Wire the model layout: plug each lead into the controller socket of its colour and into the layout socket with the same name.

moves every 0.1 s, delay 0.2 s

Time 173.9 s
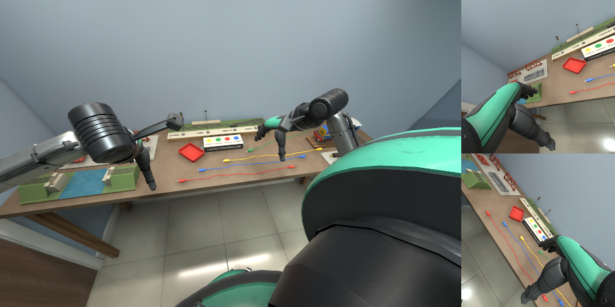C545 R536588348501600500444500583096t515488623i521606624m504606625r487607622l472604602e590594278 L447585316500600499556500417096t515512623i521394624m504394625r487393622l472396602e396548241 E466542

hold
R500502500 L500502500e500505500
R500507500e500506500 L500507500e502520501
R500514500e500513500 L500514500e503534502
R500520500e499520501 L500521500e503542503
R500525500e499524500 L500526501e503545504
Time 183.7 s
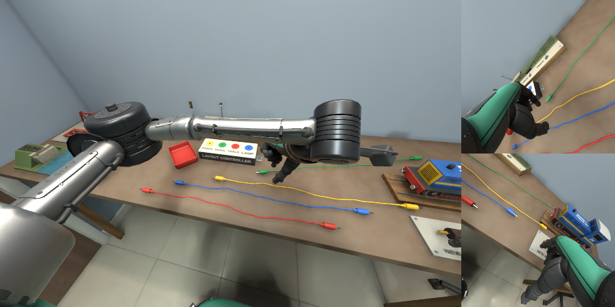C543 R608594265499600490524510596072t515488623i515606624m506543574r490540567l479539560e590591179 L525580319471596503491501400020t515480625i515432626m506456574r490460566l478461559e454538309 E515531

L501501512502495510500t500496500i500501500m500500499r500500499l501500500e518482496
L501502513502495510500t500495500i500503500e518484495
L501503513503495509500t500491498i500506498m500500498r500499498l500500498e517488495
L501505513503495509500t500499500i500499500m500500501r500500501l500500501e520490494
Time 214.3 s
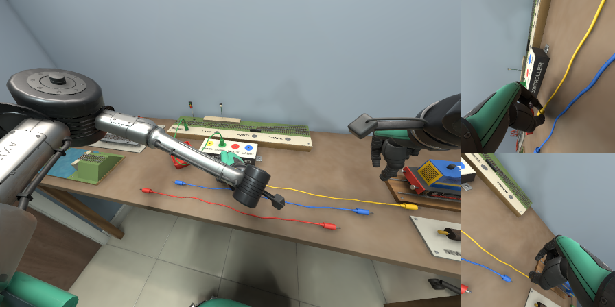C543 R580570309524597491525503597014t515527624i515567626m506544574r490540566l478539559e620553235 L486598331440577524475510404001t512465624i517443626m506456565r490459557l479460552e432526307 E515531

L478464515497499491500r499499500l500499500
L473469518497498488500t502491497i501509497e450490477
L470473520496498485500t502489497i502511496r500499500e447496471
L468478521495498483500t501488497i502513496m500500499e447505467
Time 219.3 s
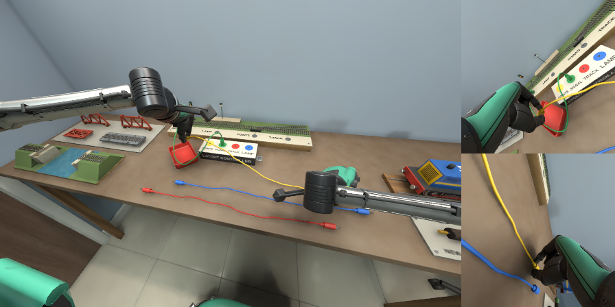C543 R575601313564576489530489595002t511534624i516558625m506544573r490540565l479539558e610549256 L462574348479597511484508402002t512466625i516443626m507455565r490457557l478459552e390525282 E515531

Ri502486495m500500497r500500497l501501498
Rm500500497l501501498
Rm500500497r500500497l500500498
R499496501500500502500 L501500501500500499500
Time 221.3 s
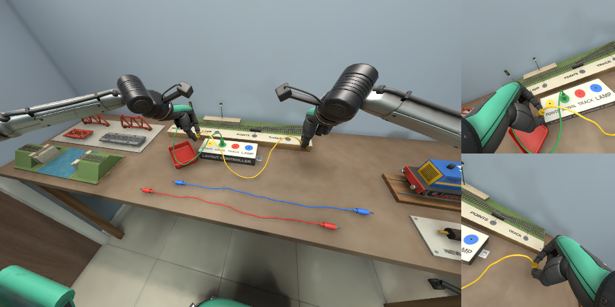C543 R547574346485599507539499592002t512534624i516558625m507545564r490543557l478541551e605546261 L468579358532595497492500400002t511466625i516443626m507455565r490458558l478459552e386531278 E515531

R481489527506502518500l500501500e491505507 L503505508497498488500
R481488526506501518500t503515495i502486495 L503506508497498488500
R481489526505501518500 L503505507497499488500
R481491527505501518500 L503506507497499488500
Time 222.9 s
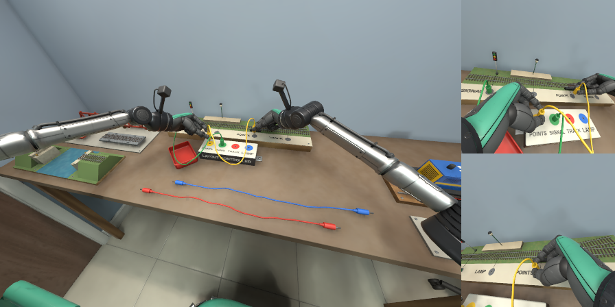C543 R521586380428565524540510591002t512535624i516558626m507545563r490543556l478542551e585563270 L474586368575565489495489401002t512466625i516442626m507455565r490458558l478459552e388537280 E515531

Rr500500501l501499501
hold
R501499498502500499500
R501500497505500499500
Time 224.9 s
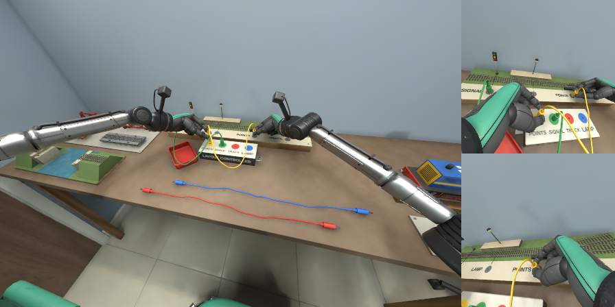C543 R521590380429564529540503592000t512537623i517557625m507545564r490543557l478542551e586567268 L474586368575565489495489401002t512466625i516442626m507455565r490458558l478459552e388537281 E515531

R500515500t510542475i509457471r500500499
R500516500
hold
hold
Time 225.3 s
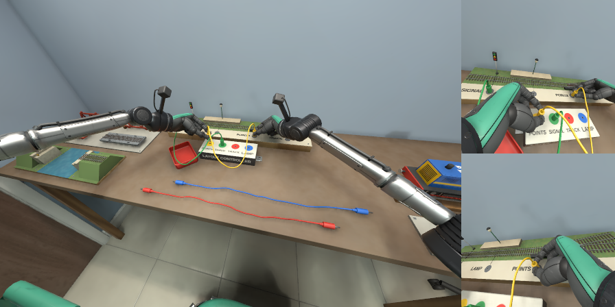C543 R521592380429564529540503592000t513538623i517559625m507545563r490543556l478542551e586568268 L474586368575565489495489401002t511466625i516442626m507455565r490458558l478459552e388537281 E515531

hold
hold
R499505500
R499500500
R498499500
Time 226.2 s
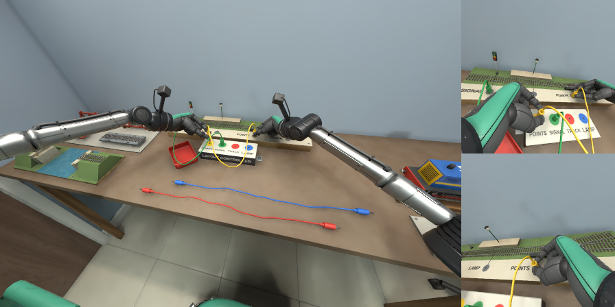C543 R521592379430565528540504592000t514539623i516559625m507545563r490543556l478542551e586567268 L474585367575565489495489401002t511466625i516442626m507455565r490458558l478459552e388537280 E515531

L500501500
L500502499499500499500
L499503499t503492498
L499504499
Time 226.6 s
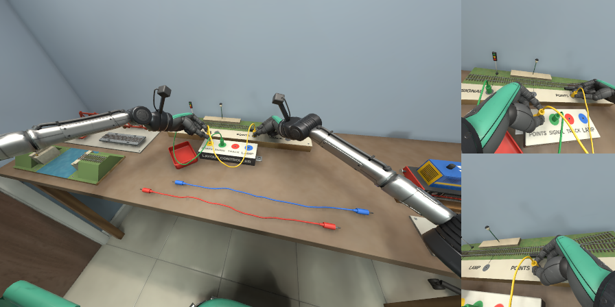C543 R521592379429565528539504592000t513539623i516559625m507545563r490543556l478542551e586567268 L474586367575565489495489401002t511466625i516442626m507455565r490458558l478459552e388537280 E515531

L500505499
L500506499
L500506500
hold
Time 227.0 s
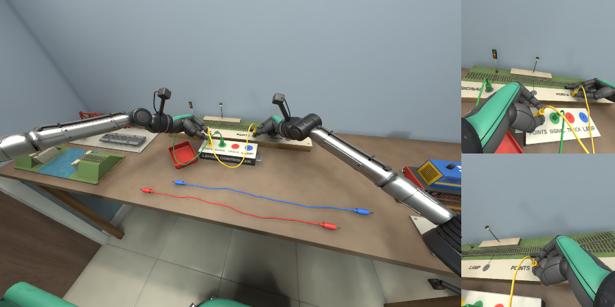C543 R521592379429565528539503592000t513539623i516559625m507545563r490543556l478542551e586567268 L474588367576565488494488401002t512466625i516442626m507455565r490458558l478459552e388537280 E515531

Lt502491497
Lt502489497i501509497r500499499
Lt502488496i501511496m500500499l500500499
Lt502485495i502514495
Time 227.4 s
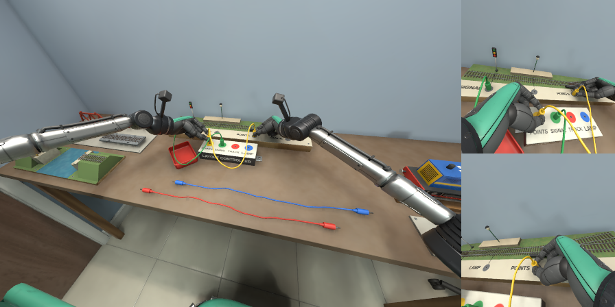C543 R521592379429565528539503592000t513539623i516559625m507545563r490543556l478542551e586567268 L474588367576564488495489401002t513466624i516442626m507455565r490458558l478459552e388538281 E515531

L500505499t504473489i504525488l501500500
L500508498t507459478i508538476
L500510498t509455473i509543470
R499501500t507540475i510455470 L499510498t509455473m500500499r500500499
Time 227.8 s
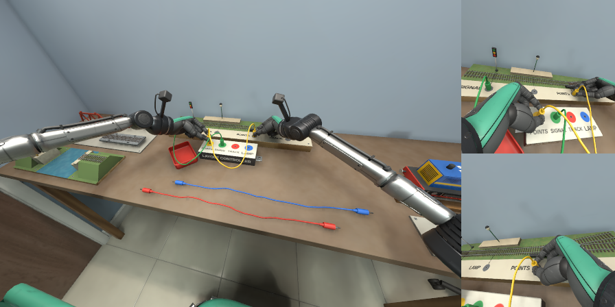C543 R521592379429565528539503592000t513539623i516559625m507545563r490543556l478542551e586567268 L474589367576564489495489401001t512465624i517443625m507455564r490457557l478459552e388538281 E515531

L499510499l500500499
L500511499t510457474
L500512499
L500513499
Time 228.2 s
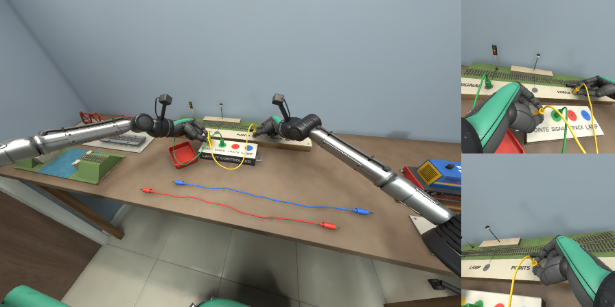C543 R521592379429565528539503592000t513540623i516560625m507545563r490543556l478542551e586567268 L474591367576564489495489401000t512463623i517443625m507455563r490457557l478459551e388539281 E515531

L500514499
hold
L500511499
hold
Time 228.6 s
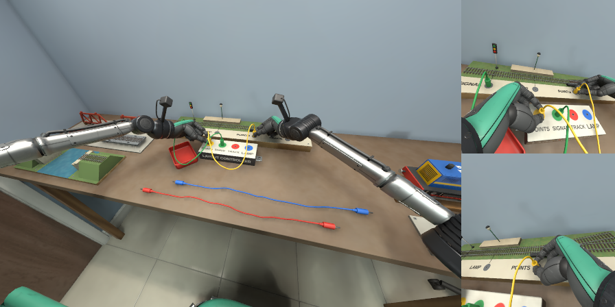C543 R521592379429565528539503592000t512540622i516560625m507545563r490543556l478542551e586567268 L474592367576564489495490401000t512463623i517443625m507455563r490457557l478459551e388539281 E515531

hold
R500500501t507533482i508459476 L501502499t508462479i507539476
Rt503515494i503481493 L501496500t503483494i502518493
Rt500500499i500501500 L501495500t500501500i500501500
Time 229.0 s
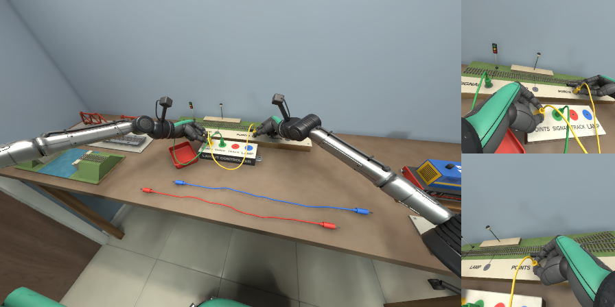C543 R521592379429565528539503592000t512540623i516560625m507545563r490543556l478542551e586567268 L474591367576564489495489401000t511463623i517442626m507455563r490457557l478459551e388539281 E515531

R501498500t500500499 L499494500t501501500i500499500
R507492497t500500499i500502500 L492489501t502501500i501499500
R514484494t500499500i499502500 L485483502t502502500i501499499
R520474490t500496501i499504500m500500501r500500501 L478475501t501505500i500496500m500500501
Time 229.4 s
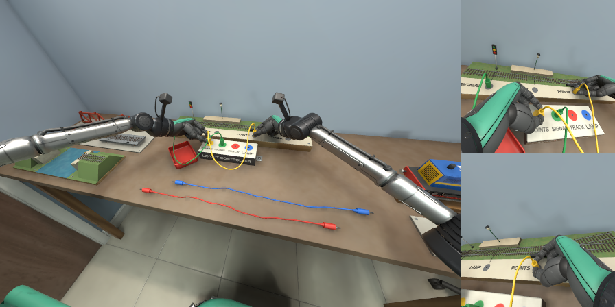C543 R522591378429565527539504592001t512538622i516562626m507545563r490543556l478542551e587567267 L473589367576564488494488401002t511465623i516440626m507455563r490457557l478459551e387538280 E515531

R522468487t501490502i499505500m500500502r500500503l500500503 L476469498t502508501i499493500m500502504r500502504l501502502
R518464484t502491502i500503500m500499507r500499504l501498505 L477464494m500501507r500501504l500502505
R512462482m500499505r500498507l500499503e520485492 L481462490t502504501i499497500m500500505r500501503
R508461482m499499507l501498504 L484461487m500500503r500501506
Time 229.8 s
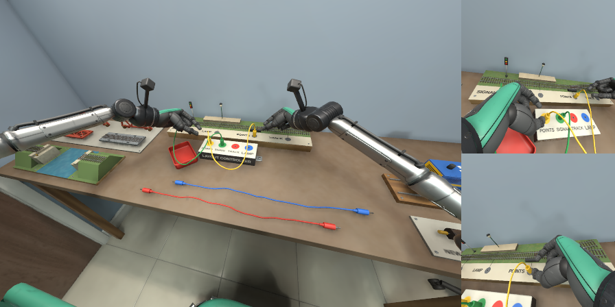C543 R531576372429565528540503592012t513529624i515567626m507544567r490542560l478541555e596563264 L462574366576564489495489401012t513472624i516434626m507457568r490459560l479461554e383536274 E515531

R508462483t501498500m499500505r500500503l500499504 L486463486t501500500m500500502l500500502
R506467485t501499500m500500505r500500502l501499503 L488468489m500500502
R505475488l500500502 L490475491m500500502r500500502l501500502
R502486493 L495485495m500500502
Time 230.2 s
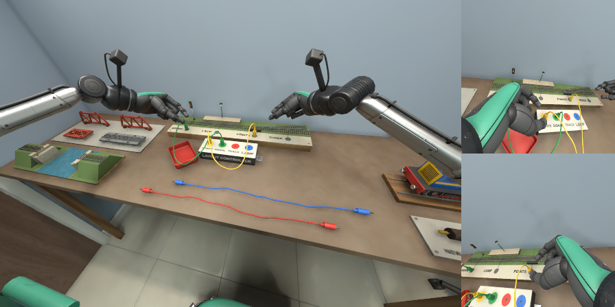C543 R534561366429565528539503592013t515527624i516567626m506543573r490541565l479539559e602558261 L457560361575565489495489401013t514473624i516434626m507457571r490460565l478461557e380535267 E515531

Rr500499501 Lm500500502l500500502
Lm500500502l500500502
hold
hold
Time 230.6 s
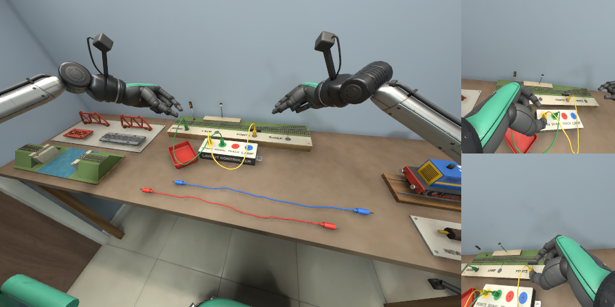C543 R534559364429565528539503592014t515527624i516567626m507543574r490540566l478539559e603556260 L456557360575565488495489401013t514473624i516434626m507457573r490460566l478461559e379535266 E515531

hold
B496500501
B483499503
B468497505
B459496507
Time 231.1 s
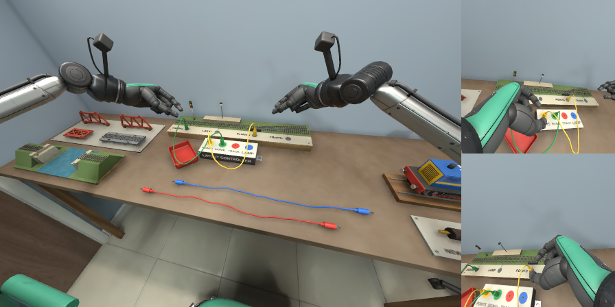C543 R534560364429565527539504592014t515527624i516567626m507543574r490540566l478539559e603556259 L456558359575565488494488401013t514473624i516434626m507457574r490460566l479461560e379534264 E515531

B461497507
B473498505
hold
hold
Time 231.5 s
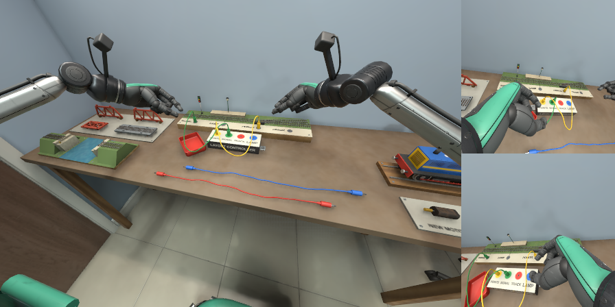C542 R534558365429565528539502592014t515527624i516567626m507543574r490540566l478539559e603557263 L456557360576564489494490401013t514473624i516434626m507457574r490460566l479461560e380535268 E515531

hold
hold
hold
L499497496500500500500
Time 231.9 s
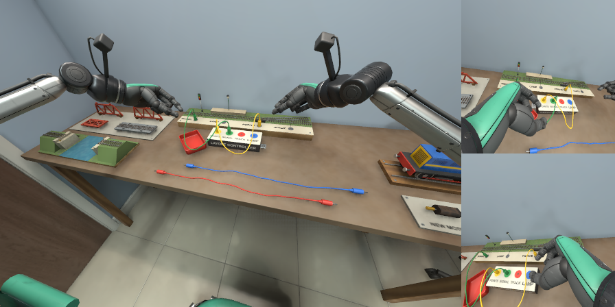C543 R534559364429565528539504592014t515527624i516567626m507543574r490540566l478539559e603556259 L456558359575565488494488401013t514473624i516434626m507457574r490460566l479461560e379534265 E515531

hold
hold
L500501501
hold
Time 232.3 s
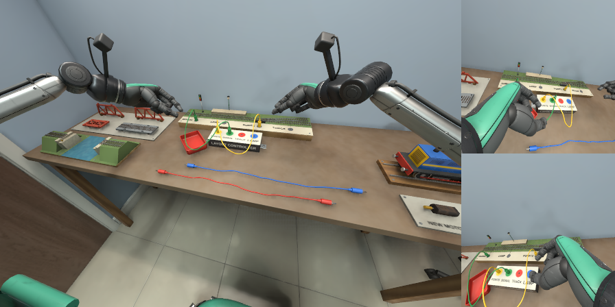C543 R534559364429565528539504592014t515527624i516567626m507543574r490540566l478539559e603556260 L456558360575565488494488401013t514473624i516434626m507457574r490460566l479461560e379535265 E515531

Rt500502500i499497500 L500499499
R504501496499500496500t501503499i500496499 L501500498501500505500
R508503492498500491500t500501500i500497500 L503501496503501510500
R512503487497499487500t500503499i500495499 L504502495504502515500
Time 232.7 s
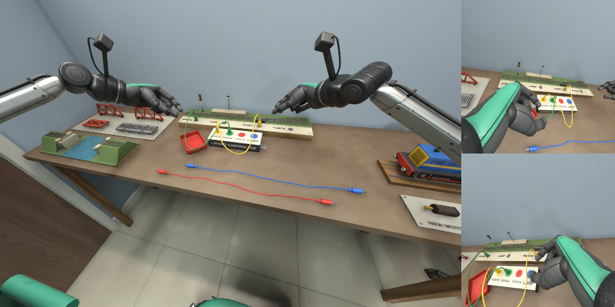C543 R535559364431567527539503592011t515528624i515565626m507543574r490540566l478539559e603556260 L456558359574566488495488401013t514473624i516434626m507457574r490460566l479461560e379535266 E515531

R515503484496499484500t501508499i501491498m500500498r500500498l501500498 L504502494504502517500
R517504484495499482500t500501500i500501500m499500500r500500501l501500500 L504503494505502518500
R516506484495499481500t500498501r500500501 L504504494505502518500
R516505483495499481500m500500501l500500501 L504504494505501518500
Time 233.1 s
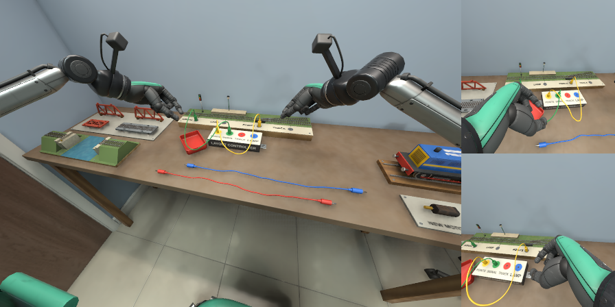C543 R542562357450583522539499592004t515533624i516560625m506543573r490540566l479539559e606552259 L457560357553584492494494400013t514473624i516434626m507457574r490460566l479461560e380534268 E515531

R516505483495499481500 L504504494505501519500
R516505483495499482500 L505504494505502519500
R516506483495499482500 L505505494505502518500
R515506483495498482500e504488498 L505506493504502518500
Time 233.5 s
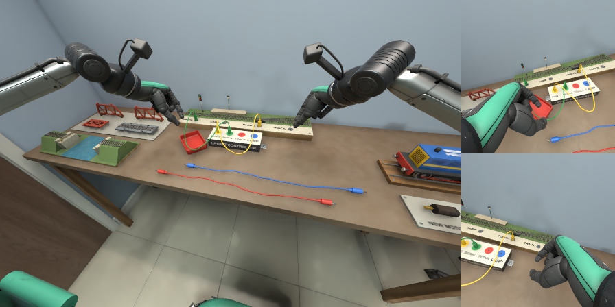C543 R549564351470594517537495593009t515530624i515564625m506544574r490540566l479539559e608548258 L457562355532595496493499400013t514473624i516434626m507457574r490460566l479461560e382532271 E515531

R515506484495498481500 L504507493504502519500
R516506484495499481500 L505507494505502519500
R516507483495499482500 L505508494505502518500
R516507483495499482500 L505509493505502518500e510493513
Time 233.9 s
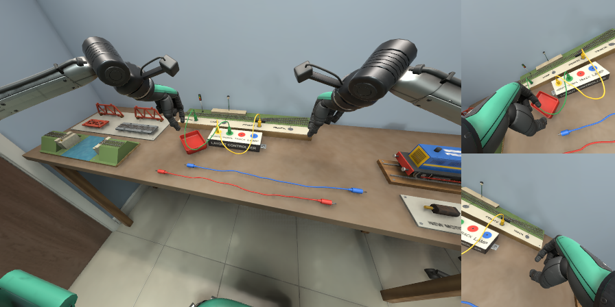C543 R557567343497599510534492594009t515530625i515564625m506544574r490540566l479539559e610543257 L458565353505600502490503401013t514473624i516434626m507457574r490460566l479461560e385531276 E515531

R515507483495499481500 L505510493505502519500
R515507483495499481500 L505510493505502519500
R516508483495499482500 L505513493504502518500
R517510483495499482500 L505514493504501518500
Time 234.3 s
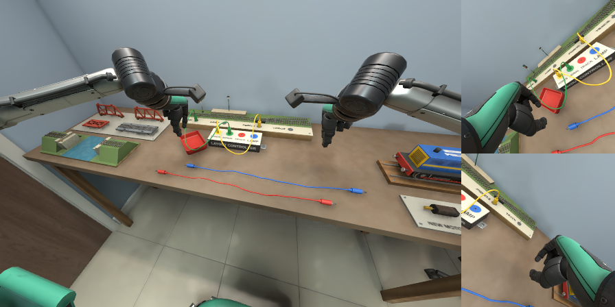C543 R565570336523597503531489595009t515530625i515564625m506544574r490540566l479539559e610541256 L459569350479597510486507401013t514473624i516434626m507457574r490460566l479461560e390529282 E515531

R517512482495499482500 L505515493505501518500
R518516480495499482500e503497496 L505518493505502519500
R520520479495499482500 L504521493505502518500
R522528478496500483500 L504530493504502516500e520504517
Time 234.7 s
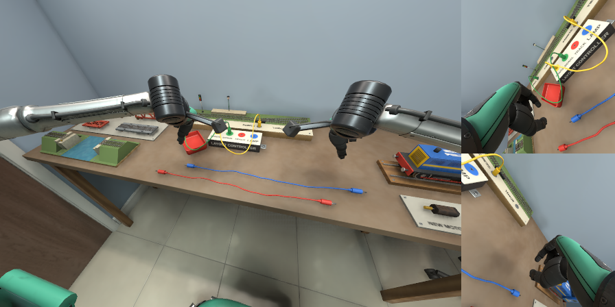C543 R574576327551586497526488596009t515530625i515564625m506544574r490540566l479539559e612541254 L460577348451586518480509402013t514473624i516434626m507457574r490460566l479461560e396529289 E515531

R522535477496500486500 L504540493503501513500e519508516
R519535481497500492500 L502540495502501508500
R513529487499499496500 L501534496
R506519492 L500521498
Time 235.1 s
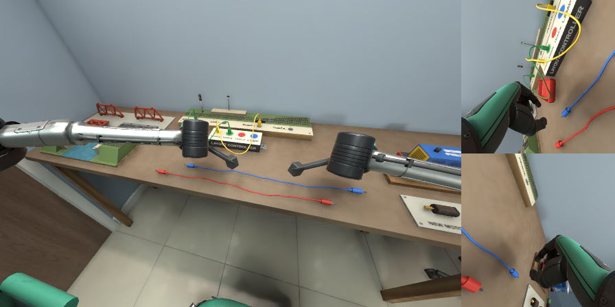C543 R583590319564576493524488596009t515530625i515564625m506544574r490540566l479539559e615544249 L461592345439576522477509403013t514473624i516434626m507457574r490460566l479461560e403533295 E515531

hold
L500500500
R500499500
hold
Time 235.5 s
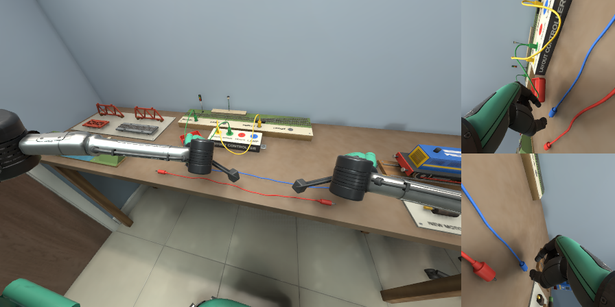C543 R584593318565576494523488597009t515530625i515564625m506544574r490540566l479539559e616546248 L461595345439576522477510403013t514473624i516434626m507457574r490460566l479461560e404535296 E515531

hold
hold
L500499500
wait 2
R500511499 L499510500500501500500
R501521498499499500500 L499520500500502500500
R501523498 L499523500500502500500
R500518499 L500518500
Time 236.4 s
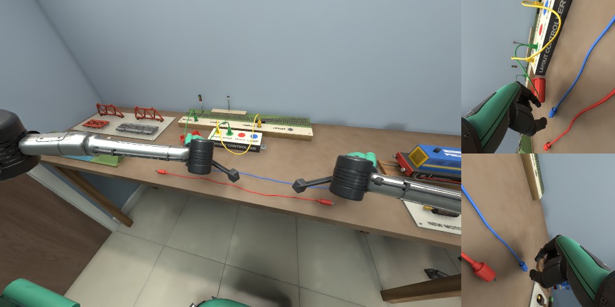C543 R584596318565576494523488597009t515530625i515564625m506544574r490540566l479539559e616548248 L461598345439576522476509403013t514473624i516434626m507457574r490460566l479461560e404537296 E515531

R499511499 L500510500e502501502
Re500499501 Lt502499500
hold
R502503501t504501501i500497500 Lt504498501i500504500
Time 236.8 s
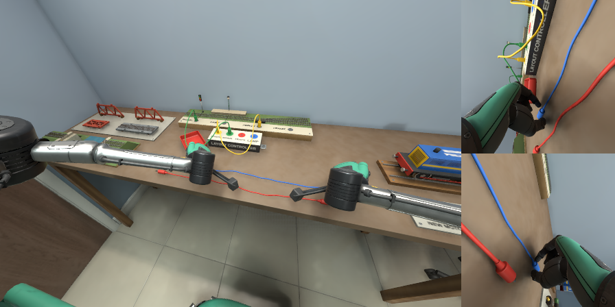C543 R584601317565575494522489597007t511532624i515564625m506544574r490540566l479539559e615549248 L461603345440576524475510404012t512472624i516434626m507457574r490460566l479461560e405538297 E515531

Rt504504501i500495500 L499503500t503496501i500506500
Ri500495500 Lt503495501i500506500
Rt504505500i501495500 Lt503494500i500506500
Rt504502500i500498500 Lt504493500i501506500
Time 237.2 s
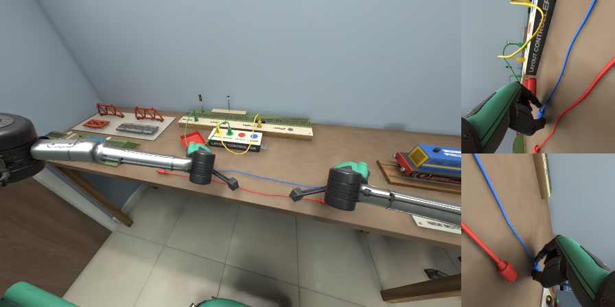C543 R584601318565575494522489597004t511533625i515560626m506543574r490540566l479539559e615549249 L461603345440576523475510404007t511470625i516439626m507457574r490460566l479461560e405538297 E515531

Rt504507498i501494498m500500499r500500499l500500499 Lt504492500i501507500
Rt505513496i502489496m500500497r500500497l500500497 Lt504496499i500503499
Rt505516495i502486495 Lt504491497i501508497m500500499r500500499l500500499
Rm500500497r500500497l501501497 Lt505486495i502513494m500500497r500500497l501500497
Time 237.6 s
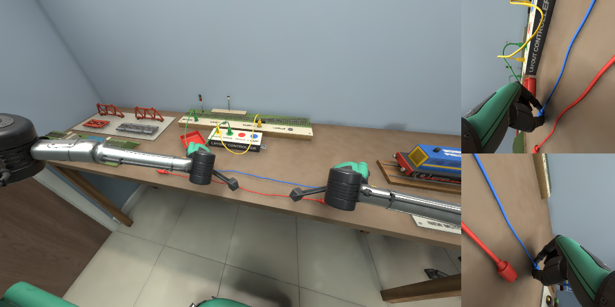C543 R584601318565575494522489597002t511534624i516559626m506544574r490540566l479539559e615549248 L461603345440576524475510404003t511467625i516442627m507457574r490460566l479461560e405538297 E515531

Ri503486495m500500497r500500497l501501498 Lt505483495i503516494
Rm500500497r500500497l501501498 Lt505485495m500500497r500500497l501500497
Rm500500497r500500497l500500498 Lt505485495m500500497r500500497l500500497
Lm500500497r500500497
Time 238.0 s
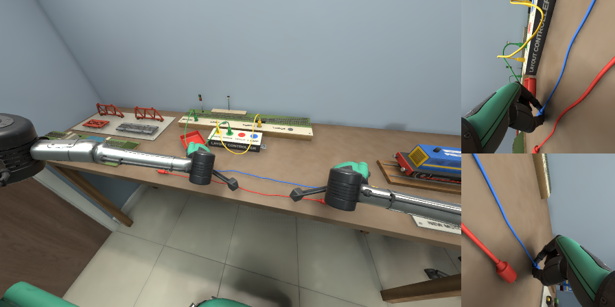C543 R584601318565575494522488597001t512535624i516559625m507544570r490540562l479540555e615549248 L461603345440576524475510404001t511466624i516443626m507457571r490460564l479461557e405538297 E515531

Rm500500497r500501497l500500498
Lm500500497r500500497l500499498
R500502500499500501500m500500497l500501498 L500500500
R499491502500500504500m500500497r499501498 L502490502498500497500t504485496m500500497r500499497l500499498
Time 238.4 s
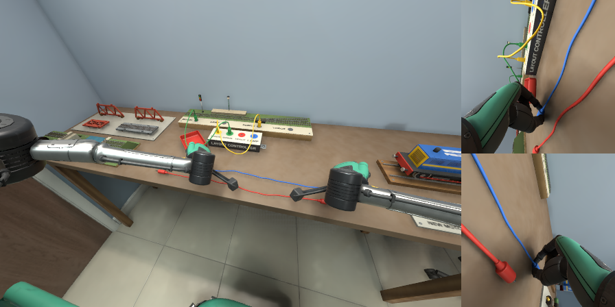C543 R585601318566575494522488597001t512535624i517558626m507544566r490541558l479540553e615549248 L461603345440576524475510404001t512465624i516442626m507457567r491460560l479460554e405538297 E515531

R496478506501501508500 L505478504497499493500
R491466511503502512500t503512496i501488495m500501498r500501499l500501499 L507468508497499488500t503489497i502512496m500499498l500499498
R486464514504502516500t503508498i500492497r500502499 L508466512496499485500t503492498i501508498r499499499l500499499
R482469517504501518500t502507498i499494498m500501501r500501500 L508470516495498483500r499498500
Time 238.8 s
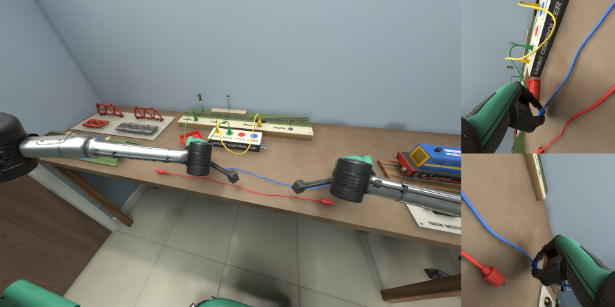C543 R582594320557582495525489596001t513535624i517558625m507544563r490542556l478542551e616546247 L463596347447582521477509403001t512466625i517443626m507456564r491459557l478459552e402535294 E515531

R481475521504502518500i500494498m500500502r500500501l501499501e497491507 L509475520495498482500t502492498i500508497l500500501
R479480523504502518500 L508481524495498482500m500500501
R477483524504502518500r500500501 L507484525495499482500
R476485524504502518500 L506486525495499482500e497496497
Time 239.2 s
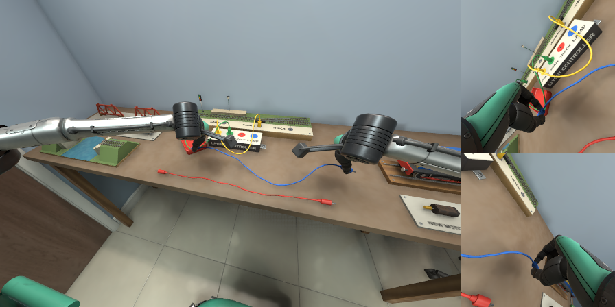C543 R573583328534594499530490595002t513535624i516559625m507545564r490542557l479541552e615543249 L468586355469594513482508402003t513467625i516443626m507456564r490458557l478459552e399533292 E515531

R476486523505502518500 L506487525495498482500t501490497i501509497
R477486523505502518500 L506487526495498482500t501489496i502511496m500500499
R477487523504502518500t500508498i501492498m500500501l500500501 L506489526495498482500t501490497i501510497r500500499l500500499
R477487524504502519500t500507498i501493498 L506488526496498482500t502491497i502509497
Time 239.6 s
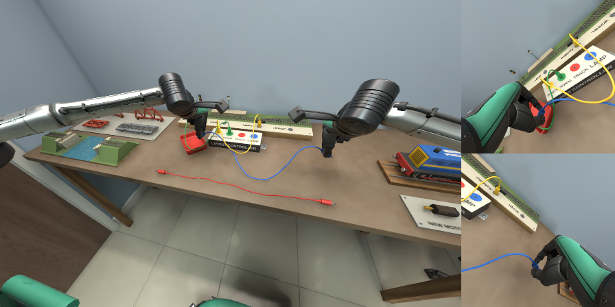C543 R561577339505600505535494594002t513535624i516559625m507545564r490542557l479541552e612544254 L472580367497600504486504401002t512467624i516443626m507456564r490458557l478459552e398532292 E515531

R476487524505502519500 L507488526496498482500t502489497i502510497
R477487523505502518500t501508498i501492498e492504509 L507489525495499482500t502488497i502511496
R477487523505502518500t502509497i502491497m500500499l500500499e491503510 L507489525495498482500t502489497i501510497m500499499r500499499
R477487523504502518500t501508498i501492498r500500499e490504510 L506489526495498482500t502488497i501511496
